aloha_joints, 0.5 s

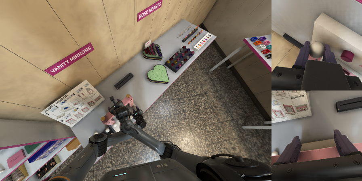R joints -3 -9 -50 100 36 -62 155, 411 132 279, 51 35 -78, 57 -82 0, 80. L joints 23 -1 -104 56 46 -60 -74, 389 -37 66, 72 10 -69, -51 75 -43, 35. Torso joints 740. Base. Head -10 68. Camera 216 -10 988, 37 -6 -93, -17 -98 0
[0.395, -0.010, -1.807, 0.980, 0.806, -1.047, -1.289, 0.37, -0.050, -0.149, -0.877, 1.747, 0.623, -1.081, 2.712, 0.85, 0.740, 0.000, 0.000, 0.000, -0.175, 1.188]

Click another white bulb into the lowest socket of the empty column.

[0.400, 0.016, -1.779, 0.990, 0.776, -1.026, -1.282, 0.00, -0.060, -0.145, -0.872, 1.750, 0.616, -1.085, 2.713, 0.85, 0.740, 0.000, 0.000, 0.000, -0.173, 1.187]
